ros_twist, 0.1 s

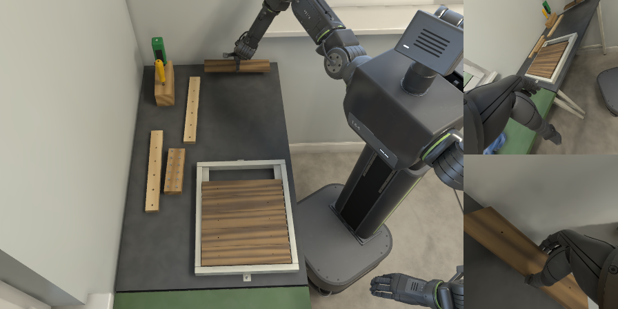R 138 -694 840, 8 -5 -100, -47 -88 1, 54, tips 14 6 105, 18 73 105, 4 73 105, -10 73 102, -23 69 93. L 331 340 1018, 0 0 -100, -50 87 0, 81, tips 13 10 103, 18 -89 104, 3 -90 105, -11 -90 102, -24 -88 86. Base. Camera 792 322 1993, -28 -46 -84, -85 53 0

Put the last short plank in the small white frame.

right_twist: {linear: {x: 0.148, y: 0.167, z: 0.028}, angular: {x: 0.01, y: 0.04, z: 0.95}}
right_gripper: {position: 0.039}
right_thumb: {thumb_x: 0.000, thumb_y: 0.000, thumb_z: 0.000}
right_index: {index_x: 0.000, index_y: 0.000, index_z: 0.000}
right_middle: {middle_x: 0.000, middle_y: 0.000, middle_z: 0.000}
right_ring: {ring_x: 0.000, ring_y: 0.000, ring_z: 0.000}
right_little: {little_x: 0.000, little_y: 0.000, little_z: 0.000}
left_twist: {linear: {x: -0.003, y: 0.004, z: 0.000}, angular: {x: 0.00, y: 0.00, z: 0.00}}
left_gripper: {position: 0.081}
left_thumb: {thumb_x: 0.000, thumb_y: 0.000, thumb_z: 0.000}
left_index: {index_x: 0.000, index_y: 0.000, index_z: 0.000}
left_middle: {middle_x: 0.000, middle_y: 0.000, middle_z: 0.000}
left_ring: {ring_x: 0.000, ring_y: 0.000, ring_z: 0.000}
left_little: {little_x: 0.000, little_y: 0.000, little_z: 0.000}
cmd_vel: {linear: {x: 0.000, y: 0.000}, angular: {z: 0.00}}
